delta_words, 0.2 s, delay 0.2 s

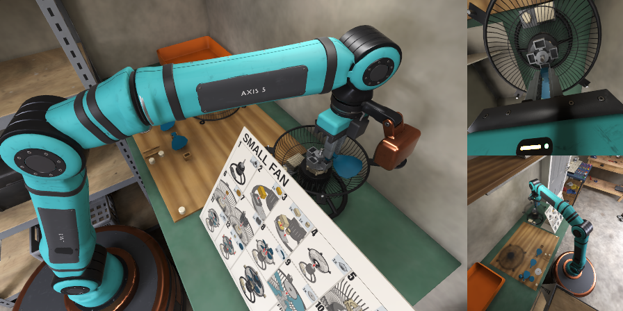R 208 441 401, 0 100 0, 82 0 57, 15. Base. Camera 637, -3 74 67, 100 5 0

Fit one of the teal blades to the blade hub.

R left 1 down 3 away 1 tipaway 0 close 15 B500500500
